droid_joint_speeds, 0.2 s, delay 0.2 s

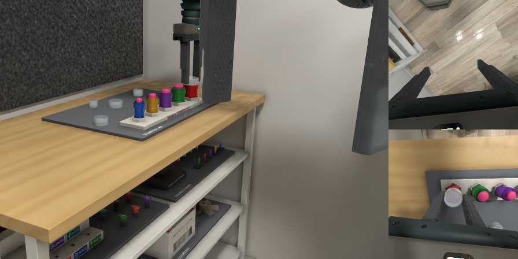R joints 117 40 100 109 78 58 111, 133 -737 86, 0 0 -100, 97 26 0, 46. L joints 102 20 -89 69 -81 98 -130, 716 115 266, 0 0 -100, 0 100 0, 128. Torso joints 650. Base. Camera 951 310 341, -60 -74 -30, -79 62 3

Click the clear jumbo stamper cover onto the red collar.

[-0.01, 0.00, 0.00, -0.01, 0.00, 0.00, 0.01, 0.72, 0.00, -0.01, 0.00, -0.01, 0.00, 0.00, 0.00, 0.00, -0.001, 0.000, 0.000, 0.00]
